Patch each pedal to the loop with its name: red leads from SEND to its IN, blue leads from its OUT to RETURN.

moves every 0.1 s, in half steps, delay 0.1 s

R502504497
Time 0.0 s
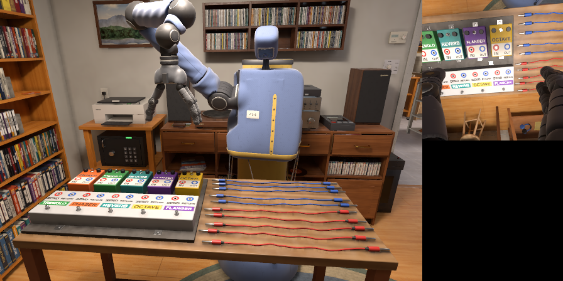C518 R467549473500600500597499475152t500408677i515590678m485590678e422455568

R502502497
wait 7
R502504497t500501500i500499500m500499500
R502514497t500509500i500491500m500491500
R501528498t500512500i500488500m500488500
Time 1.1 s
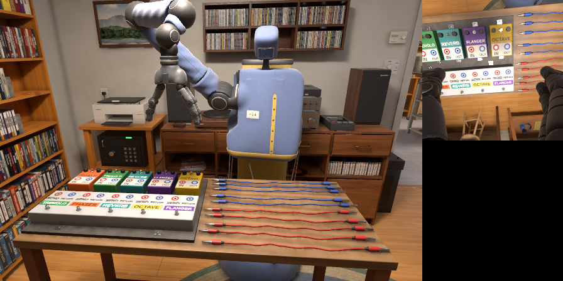C518 R467549473501600500597499475152t500408677i515590678m485590678e422455568

R499544497t500511499i500489499m500489499
R500552496t500508499i500490499m500490499
R502548497t500506500i500489500m500489500e478516522
R502534497t500506500i500488500m500488500
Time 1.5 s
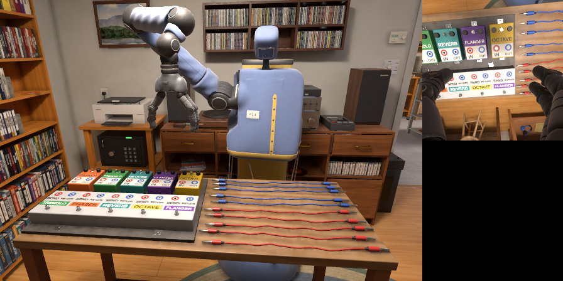C518 R467557473500600500597500475130t500422676i515575678m485575678e419459566

R501518498t500506500i500488500m500488500
R501508498t500507500i500488500m500488500
Rt500508500i500488500m500488500
Rt500509500i500488500m500488500
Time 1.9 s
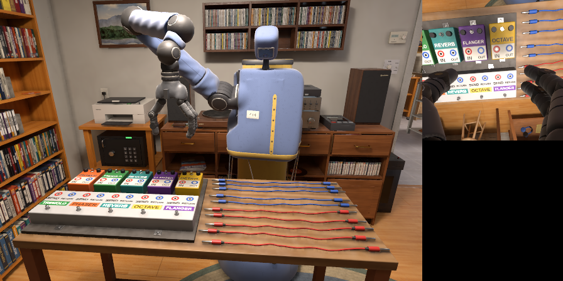C518 R467561473501600500597499475108t500430677i515560678m485560678e417461566

Rt500509500i500488497m500488497
Rt500509500i500488492m500488492
R501504494t500510500i500487486m500487486
Rt500510500i500488486m500488486
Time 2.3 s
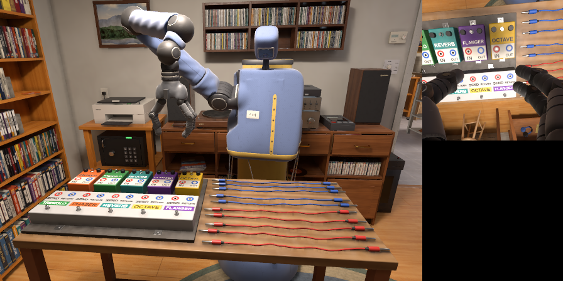C518 R467561473501600500597499475081t500441677i515544675m485544675e417461566

R501504494t500510496i500489490m500489490
Rt500512489i500490495m500490495
Rt500512485i500491499m500491499
Rt500512486i500495500m500495500
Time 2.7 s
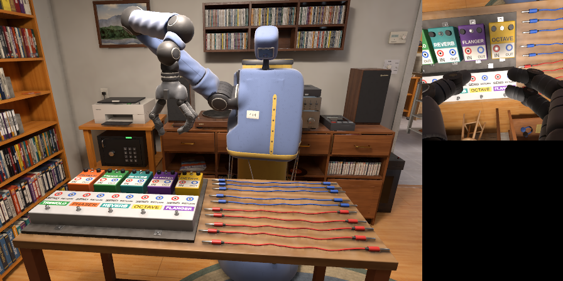C518 R467562472501600500597499475052t500455672i515529660m485529660e418461565

Rt500510492i500495500m500495500
Rt500507497
Rt500506500
Rt500505500
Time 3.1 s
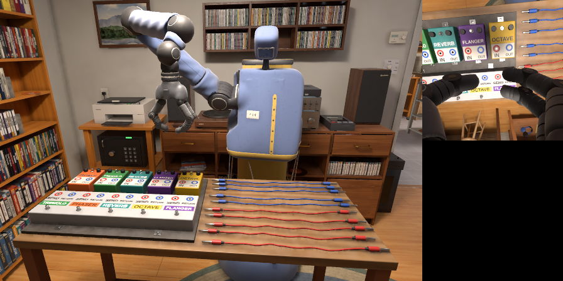C518 R467562472501600500597499475031t500469659i515523660m485523660e418461565

hold
R502504497t500506498i500496499m500496499e486492527
Rt500504500i500499500m500499500e484490526
Rt500505498i500496498m500496498e484488526
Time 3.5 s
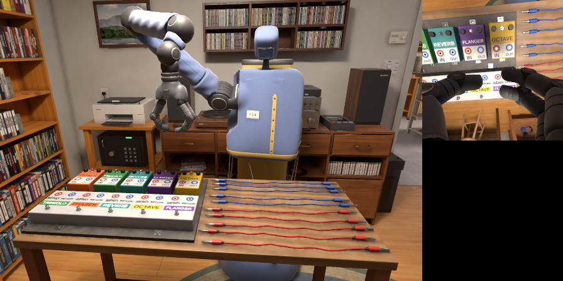C518 R467562472501600500597499475024t500475658i515521660m485521660e417460565

Rt500500501i500502501m500502501e483490527
Ri500502501m500502501e482488526
Rt500499501e481486524
Re481484524
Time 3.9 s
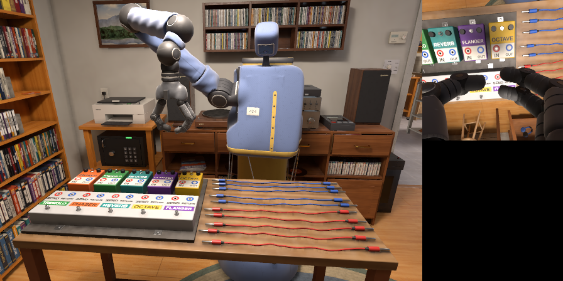C518 R467562472501600500597499475021t500477658i515521660m485521660e416458564

Re480484521
Re480482521
Re480480521
Re479480520
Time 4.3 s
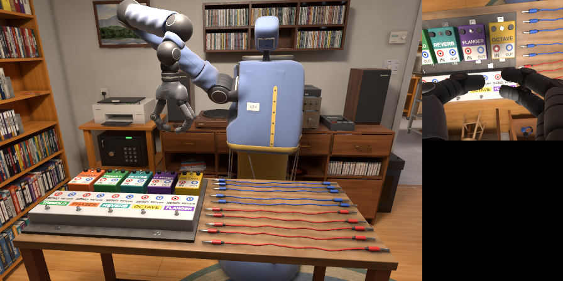C518 R467562472501600500597499475022t500477658i515521660m485521660e415454562

R501504498e479478520
Re479476520
Re478476517
R500504496e478476517
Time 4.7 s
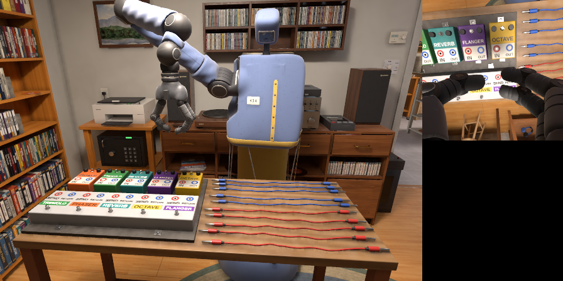C518 R467562472501600500597499475022t500477658i515521660m485521660e413450559

Re478476517
Re478474517
Re479474515
Re481472516
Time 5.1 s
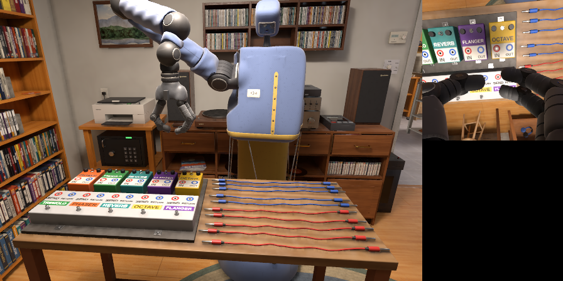C518 R467562472501600500597499475022t500477658i515521660m485521660e411445556

Re481474516
Re481476516
Re481476516
Re481476516
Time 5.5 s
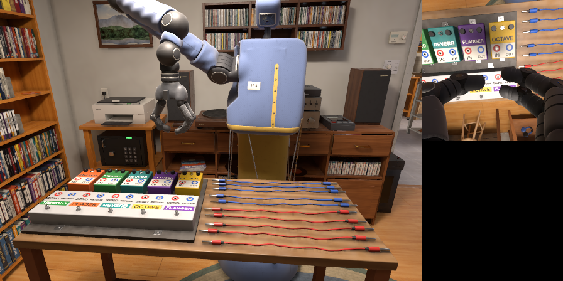C518 R467562472501600500597499475022t500477658i515521660m485521660e410439552

Re482476515
Re482476515
Re482474515
Re482474515
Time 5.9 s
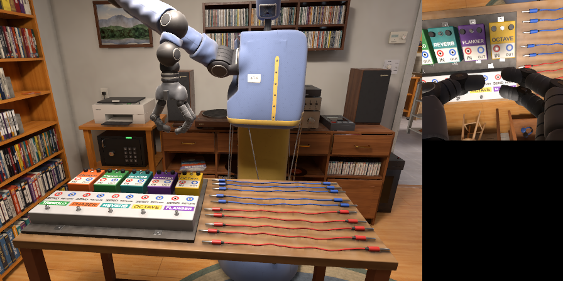C518 R467562472501600500597499475022t500477658i515521660m485521660e409435549

Re482474515
Re483474513
Re483474513
Re483474513
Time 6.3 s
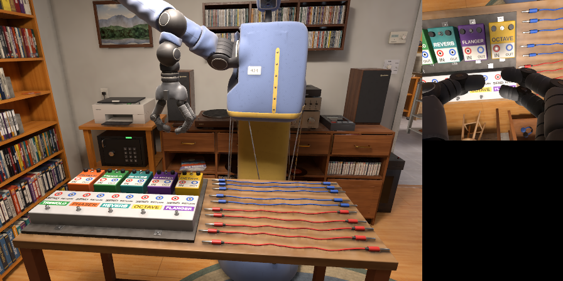C518 R467562472501600500597499475022t500477658i515521660m485521660e408430545

Re483474513
R500500496e483476516
Re484480518
Re485482521
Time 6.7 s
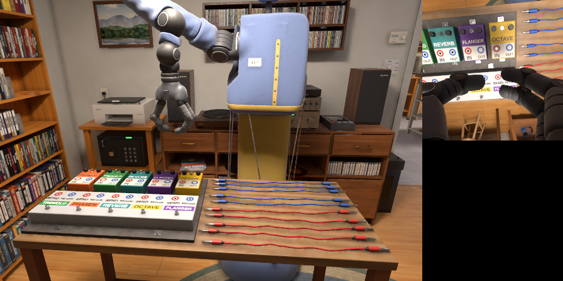C518 R467562472501600500597499475022t500477658i515521660m485521660e407425541

Re485484521
Re486484520
hold
Re487488522
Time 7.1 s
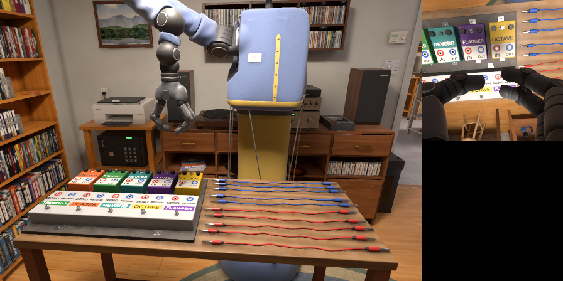C518 R467562472501600500597499475022t500477658i515521660m485521660e407423539

hold
Re486488524
R501502498
hold
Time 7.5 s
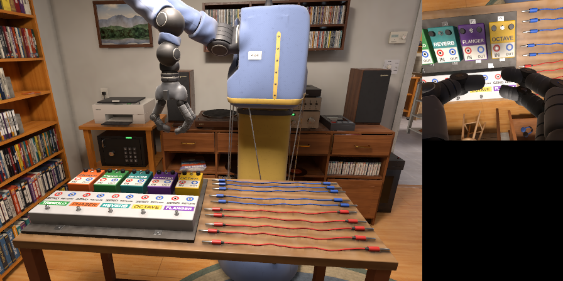C518 R467562472501600500597499475022t500477658i515521660m485521660e407421538

hold
B498498501
B489492507
B477483515
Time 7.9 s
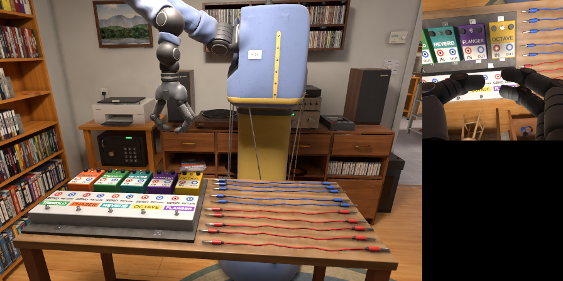C518 R467562472501600500597499475022t500477658i515521660m485521660e406421539

B467474521
B461469525
B460468525
B465473522
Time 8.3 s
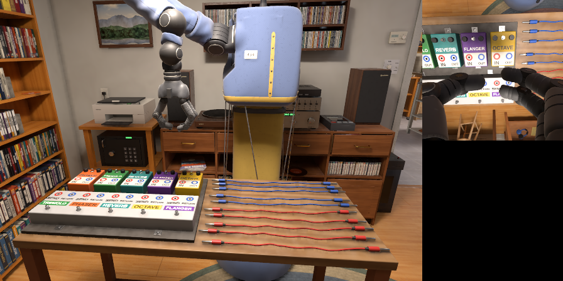C518 R468561482501600500598499480022t500477658i515521660m485521660e403421545

B475481516
B489491508
hold
hold
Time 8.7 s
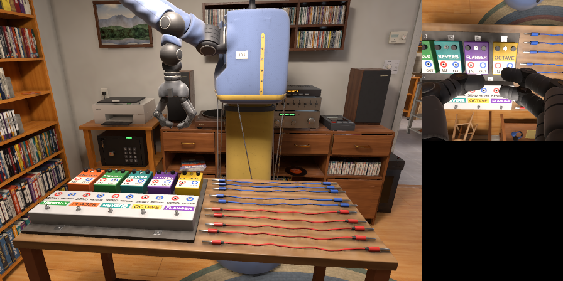C518 R467563489501600500599499485022t500477658i515521660m485521660e402421547

hold
hold
hold
hold
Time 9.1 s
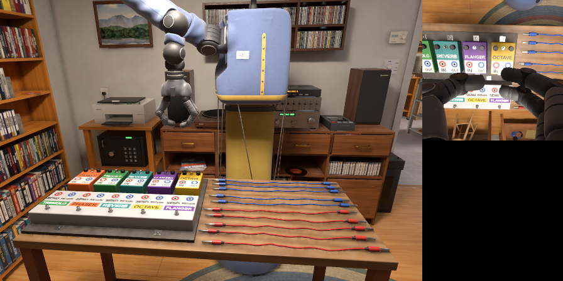C518 R470561489500600500599499485022t500477658i515521660m485521660e402420548

hold
hold
hold
R520506498500496500500e474520519
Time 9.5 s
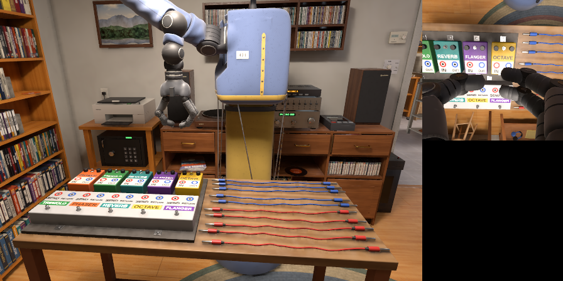C518 R469562489501600500599499485022t500477658i515521660m485521660e402420548

R540508499498490499500e472540508
R566514500498484499500e473564491
R589516500499478497500e485572475
R618520499498470496500e516550454
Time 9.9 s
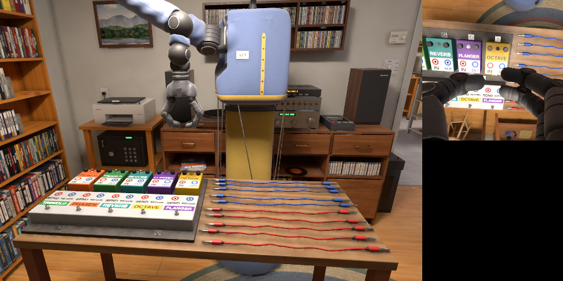C518 R477562489502600499600498492022t500477658i515521660m485521660e401427543

R638520499495466497500e546518439
R652522500495462497500e568504429
R649524501496462495500e575502433
R646524502496464495500e578502437
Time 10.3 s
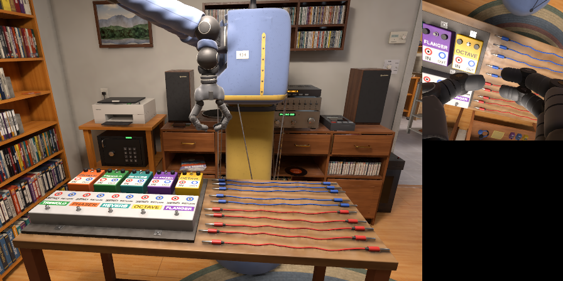C518 R505566489504600497599497516022t500477658i515521660m485521660e415433525

R647522505493464496500e588508436
R650524504493462496500e594510438
R649524501493462496500e602506443
R651526502493462496500e605510446
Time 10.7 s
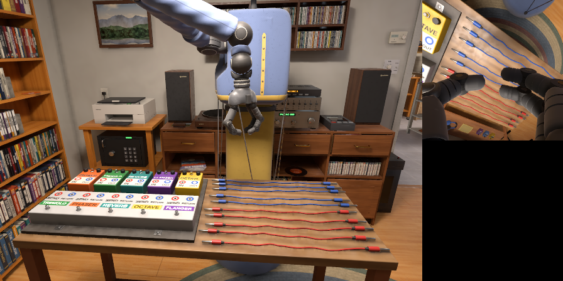C518 R536571490507600494590496542022t500477658i515521660m485521660e439435508

R649522501493462496500e610512454
R649524501492462498500e614512459
R647524500492464498500e617512465
R651524502492464498500e618512471
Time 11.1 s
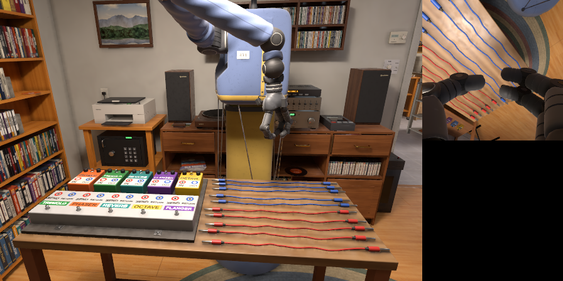C518 R568575490510599492575498566022t500477658i515521660m485521660e468438495

R648526503492462498500e623512478
R639534502491462499500e617518484
R631548500489462498500e608526488
R608572500489462498500e592540490
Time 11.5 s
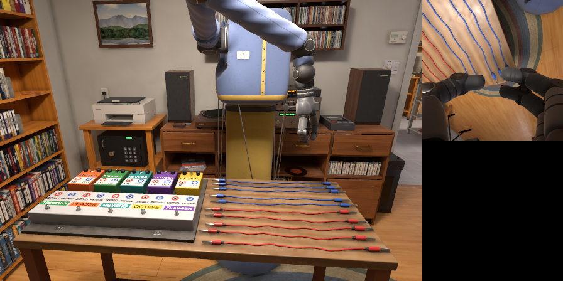C518 R599580491513599489554502584022t500477658i515521660m485521660e497443489

R578592498489462498500e571552491
R547604496489466498500e543558491
R524606496491472499500e530556493
R511604497493474500500
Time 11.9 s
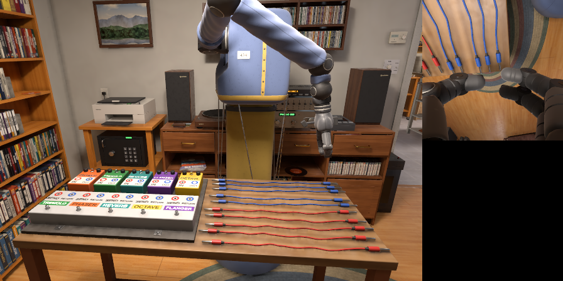C518 R617595491516598487532507595022t500477658i515521660m485521660e516455486

R508596495494476499500
R505576496494482499500e488560493
R502554497496490500500e476562493
R501528498e477536495
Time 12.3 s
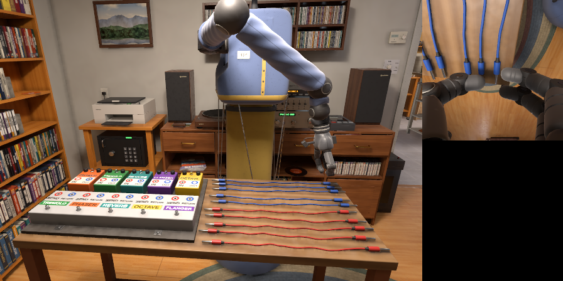C518 R620617491519597485513513598022t500477658i515521660m485521660e520469485

R500512496498498499500e485508498
Re491494499
hold
R501506498
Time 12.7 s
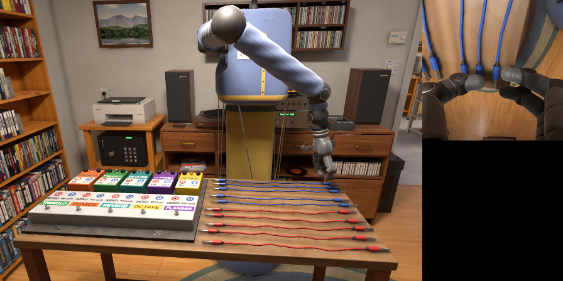C518 R620620491520597484510514598022t500477658i515521660m485521660e518475484

R504516500502502501500
R505526503e474552496
R505532503500502500500e473560498
R503534502
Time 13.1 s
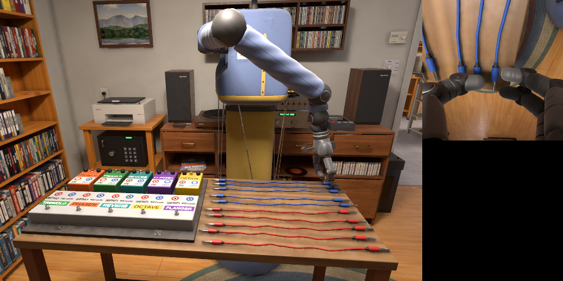C518 R620622492519597485511514598022t500477658i515521660m485521660e517480484

R504530500
R504524498
R502514497
hold
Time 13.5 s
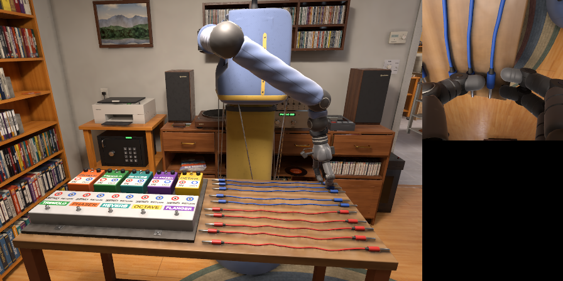C518 R621627492519597484512514598021t500477658i515521659m485521660e517487484

hold
R500510496
Rt500505501i500497502m500495500
hold
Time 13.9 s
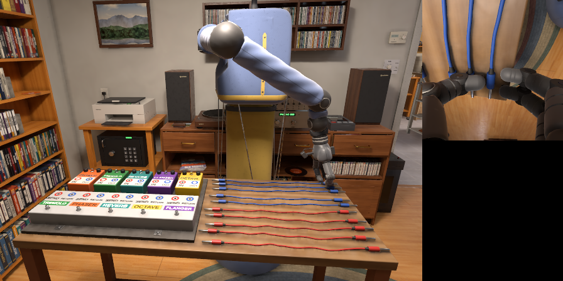C518 R621627492519597484512514598021t500477658i515521659m485521660e517487484

Rt500505500i500497501m500495499
Rt500504500i500497501m500495500
Rt500498500i500497501m500495500
Ri500497501m500495500
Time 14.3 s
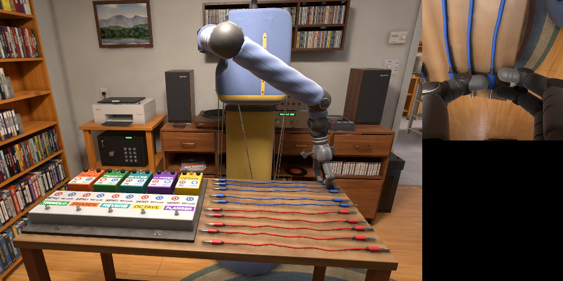C518 R621628492519597484512514598010t500483658i515517659m485516660e517487484

Ri500497502m500495500
Ri500497502m500495500
Ri500497502m500495500
Ri500497501m500500499
